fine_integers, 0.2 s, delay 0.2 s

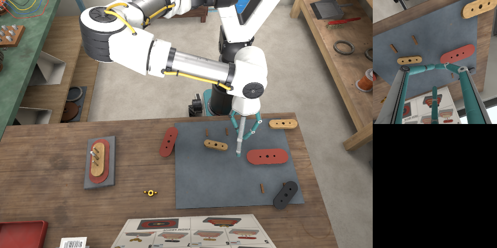R 470 -64 107, 24 7 -97, 77 60 23, 44, tips 0 -7 200, 6 4 200, -62 35 200. Base. Camera 800 -266 822, -49 1 -87, 8 100 -3
47050,-6406,10706,13067,26434,2480,4385,0,-685,19951,561,362,19958,-6211,3533,19973,0,0,0

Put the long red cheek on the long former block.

46948,1847,7684,10019,29234,870,4329,0,-677,19910,558,311,20012,-6208,3523,19980,3,-10,1
